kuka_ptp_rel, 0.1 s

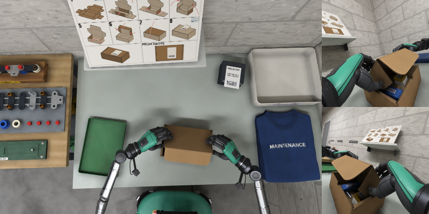R joints 15 32 -12 100 102 -40 -43, 539 -112 126, 28 74 -61, 66 32 68, 43, tips 15 18 124, 21 77 126, 4 76 125, -12 71 121, -28 73 109. L joints 30 35 -25 87 118 -44 -53, 557 86 126, 14 -78 -61, -59 43 -68, 47, tips 15 -15 124, 21 -77 125, 4 -78 126, -13 -78 121, -27 -80 109. Torso joints 270. Base. Camera 494 112 1211, 20 1 -98, 3 -100 0

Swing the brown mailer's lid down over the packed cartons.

R: PTP_REL {A1 -0.34, A2 0.71, A3 0.75, A4 0.63, A5 0.40, A6 -0.38, A7 0.44}
R: GRIP(43.9)
R: SET_thumb({thumb_x 0.2, thumb_y -1.2, thumb_z 0.0})
R: SET_middle({middle_x 0.0, middle_y 1.3, middle_z 0.0})
R: SET_ring({ring_x 0.0, ring_y 2.7, ring_z -0.2})
R: SET_little({little_x 0.0, little_y 2.9, little_z 0.0})
L: PTP_REL {A1 -0.04, A2 0.03, A3 0.00, A4 0.10, A5 -0.02, A6 0.05, A7 0.04}
L: GRIP(43.1)
